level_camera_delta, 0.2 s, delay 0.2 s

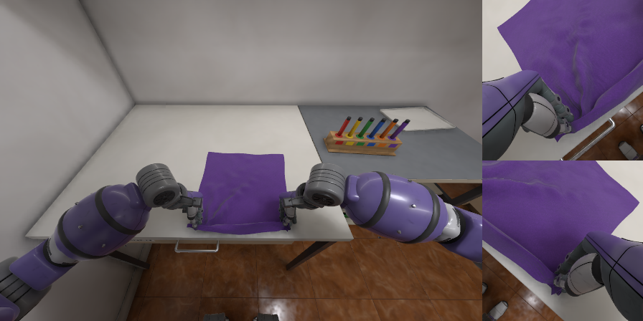R 141 502 185, 0 90 -45, -19 44 88, 0, tips 19 48 122, 22 58 128, 5 44 124, -13 47 121. L -140 503 186, 0 90 -44, -16 -43 -89, 0, tips 15 -39 125, 24 -51 126, 6 -51 125, -11 -43 56. Base. Head 0 49. Camera 1328, 0 75 66, 100 0 0

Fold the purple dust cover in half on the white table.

R500501496496500500500t503538474i496464482m502489492 L500500496496500500500t508453470i492525487m497522485r500500500 B500500500
